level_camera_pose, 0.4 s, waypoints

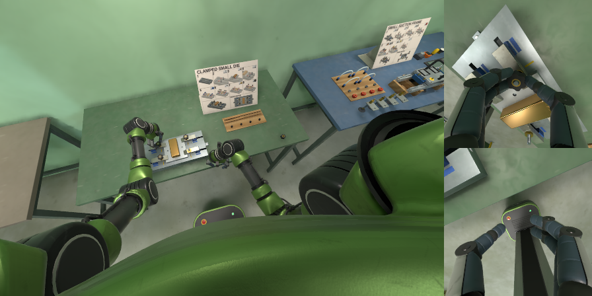R -21 846 299, 0 100 0, 100 0 -1, 41, tips 0 -30 146, 12 28 146, -12 29 147. L -389 865 446, -5 99 -12, 44 14 89, 19, tips 0 19 144, 12 -16 146, -12 -20 146. Base. Camera 957, 0 90 43, 100 0 0
R495712325500600500600500499041t500500500i500500500m500500500 L403716362495599488544514589019t500500500i500500500m500500500 B500500500

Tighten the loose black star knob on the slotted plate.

R495711325500600500600500499041 L403716362490599491573513567004t500478490i500518492m500520492
